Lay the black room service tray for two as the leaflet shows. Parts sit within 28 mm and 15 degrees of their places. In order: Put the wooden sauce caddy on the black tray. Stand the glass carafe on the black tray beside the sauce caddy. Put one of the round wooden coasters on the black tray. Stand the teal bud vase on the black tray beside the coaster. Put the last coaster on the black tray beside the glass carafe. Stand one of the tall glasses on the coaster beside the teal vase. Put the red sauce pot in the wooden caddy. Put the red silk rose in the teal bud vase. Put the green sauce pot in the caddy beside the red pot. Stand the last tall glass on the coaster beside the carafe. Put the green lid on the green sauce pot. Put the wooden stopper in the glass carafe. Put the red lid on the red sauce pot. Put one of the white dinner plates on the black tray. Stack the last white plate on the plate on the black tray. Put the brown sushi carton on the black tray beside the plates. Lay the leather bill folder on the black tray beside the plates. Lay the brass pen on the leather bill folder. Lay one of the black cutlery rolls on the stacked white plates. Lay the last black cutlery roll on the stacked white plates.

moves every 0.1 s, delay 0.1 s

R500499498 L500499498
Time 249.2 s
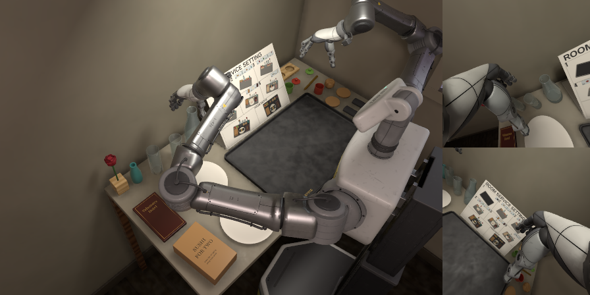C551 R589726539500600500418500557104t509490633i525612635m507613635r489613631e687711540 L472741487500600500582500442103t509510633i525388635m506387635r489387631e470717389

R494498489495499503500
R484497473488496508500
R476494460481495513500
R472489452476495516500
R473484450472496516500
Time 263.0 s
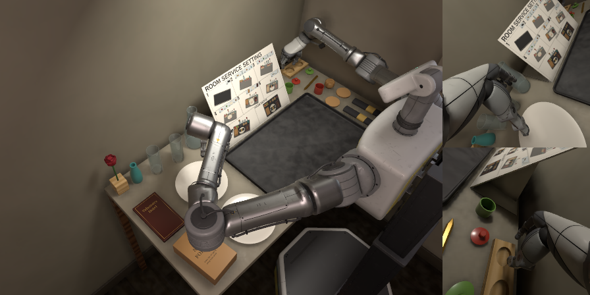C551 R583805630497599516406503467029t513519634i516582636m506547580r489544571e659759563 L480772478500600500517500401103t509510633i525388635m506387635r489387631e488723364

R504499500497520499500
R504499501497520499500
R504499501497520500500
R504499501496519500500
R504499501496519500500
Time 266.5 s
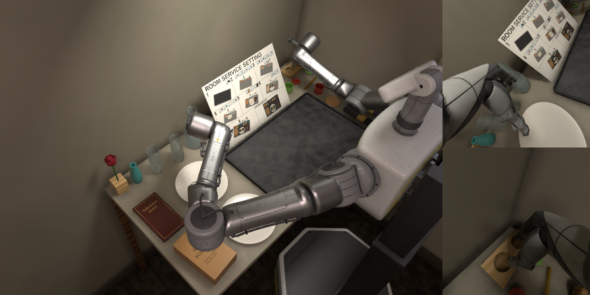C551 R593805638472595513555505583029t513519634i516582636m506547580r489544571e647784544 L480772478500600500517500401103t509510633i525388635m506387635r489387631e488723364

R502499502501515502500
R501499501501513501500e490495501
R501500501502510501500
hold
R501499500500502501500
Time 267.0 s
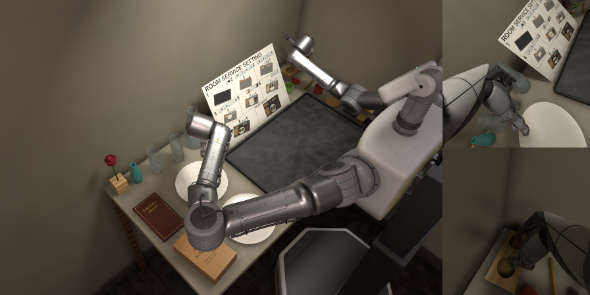C551 R593805639472594521571505571029t513519634i516582636m506547580r489544571e643783544 L480772478500600500517500401103t509510633i525388635m506387635r489387631e488723364

hold
R501499499500500500500
hold
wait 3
R502499500
hold
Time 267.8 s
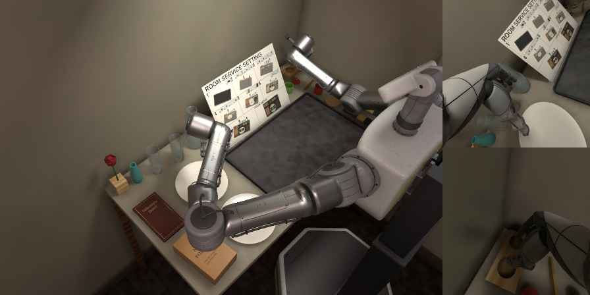C551 R593805639472594521571505570029t513519634i516582636m506547580r489544571e642783544 L480772478500600500517500401103t509510633i525388635m506387635r489387631e488723364

hold
R501500500
hold
R501501499
R501507499
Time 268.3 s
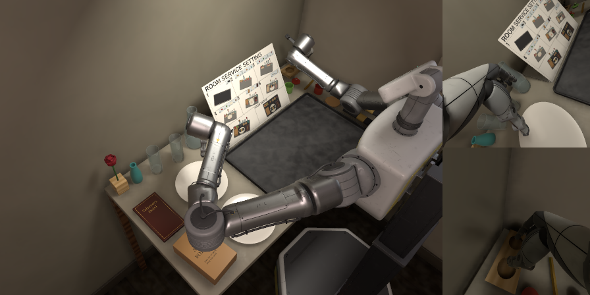C551 R593806639472594521571505570029t513519634i516582636m506547580r489544571e643783544 L480772478500600500517500401103t509510633i525388635m506387635r489387631e488723364

R501515499
R501518499
R501517499
R501514499
R501511499
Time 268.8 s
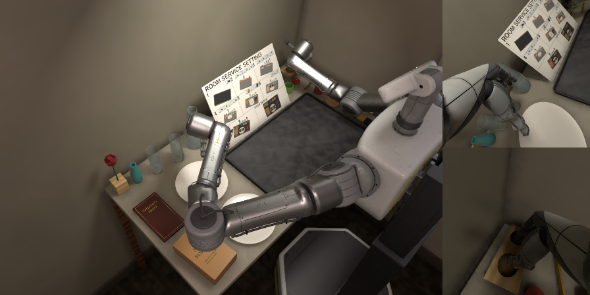C551 R593814639472594521571505570029t513519634i516582636m506547580r489544571e643785542 L480772478500600500517500401103t509510633i525388635m506387635r489387631e488723364

R501505499
hold
Ri500501500
hold
Rt500502500i499498500
Rt501505500i500495500
R502502500
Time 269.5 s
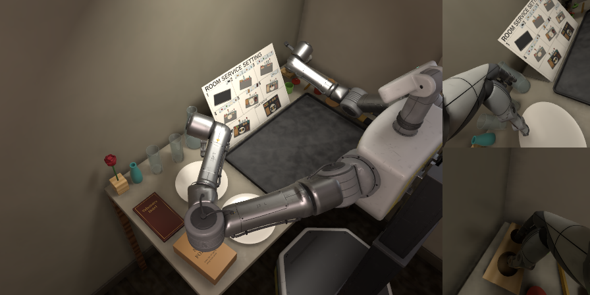C551 R594815639473594521571505570027t514521634i516581635m506547580r489544571e643786542 L480772478500600500517500401103t509510633i525388635m506387635r489387631e488723364

R501502500t501504500i500495500
R500502499t501504500i500495500
Ri500495500
Rt501503500i500494500
Rt501503500i500494499
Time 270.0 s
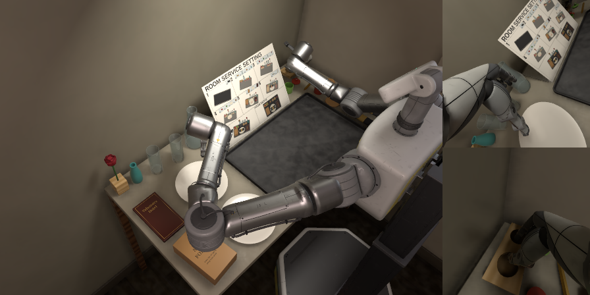C551 R594815639473594522571504570019t515527634i517578636m506547580r489544571e643786542 L480772478500600500517500401103t509510633i525388635m506387635r489387631e488723364

Rt501503500i500493499
Rt500503500
Rt500499500
Ri500496500
hold
hold
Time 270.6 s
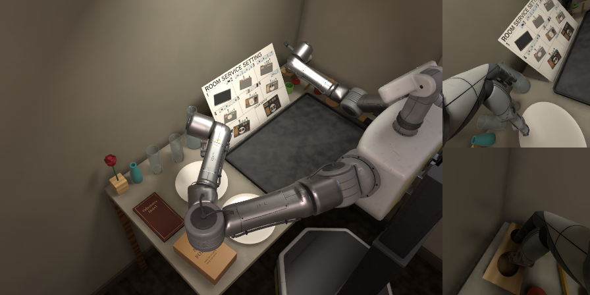C551 R594815639473594521571505570016t515527634i517572635m506547580r489544571e643786542 L480772478500600500517500401103t509510633i525388635m506387635r489387631e488723364

Ri500495500
hold
Ri500495500
Ri500494500
Ri500494500
Ri500493499
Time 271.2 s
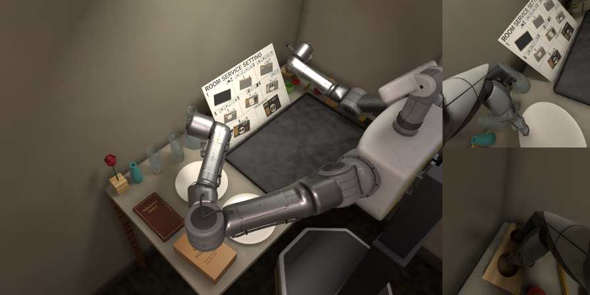C551 R594815639473594521571505570014t515527634i517567636m506547580r489544571e643786542 L480772478500600500517500401103t509510633i525388635m506387635r489387631e488723364

Rt500503499i500495498
Rt501509498i501492497m500500498r500500498
Rt501513497i501489496m500500496r500500497
Rt501513498i502489497r500500497
Rt501512498m500500497r500500497
Rt501512498m500500497r500500497
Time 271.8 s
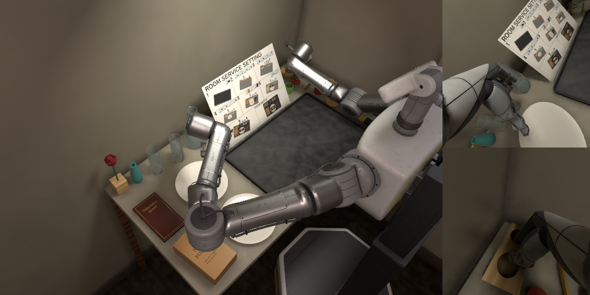C551 R594815639472594521571505570011t515528634i517565635m507547577r489544568e643786542 L480772478500600500517500401103t509510633i525388635m506387635r489387631e488723364

Rt501511497m500500497r500500497
R500500499t500511497i501489496m500500497r500500497
R500496499t500511497m500500497r500501497
R501490499t500511497m500500497r500501497
R501482498500499500500t500510498i501491497m500500497r500501497
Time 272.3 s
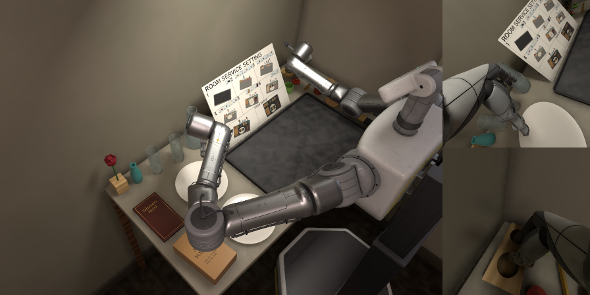C551 R593815639472594521571505570011t515528634i517564635m507547573r489544563e643786542 L480772478500600500517500401103t509510633i525388635m506387635r489387631e488723364

R502477495500497500500t500506499i501495499m500500497r500501498
R501474485500492500500t500506499m500501498r500501500
R501474474500486500500t500507498i501494498m500501500
R501475467500482500500t500508498i501492497m500501500e521512493
R500477465499481500500t500509498i501491497m500500499r500501499e522511494
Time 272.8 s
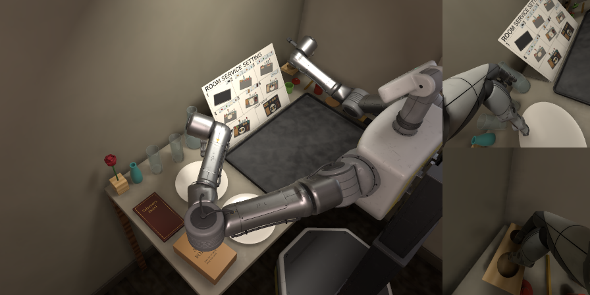C551 R593803631470594517560505580012t515528634i517565636m507548570r489546562e649789540 L480772478500600500517500401103t509510633i525388635m506387635r489387631e488723364

R499478465499480500500t500510498i501490497
R498479465499480500500t501512498i502489497
R498479466499480500500t500511498
R497478466499480500500t500511498m500501499
R497478466499480500500t500511497
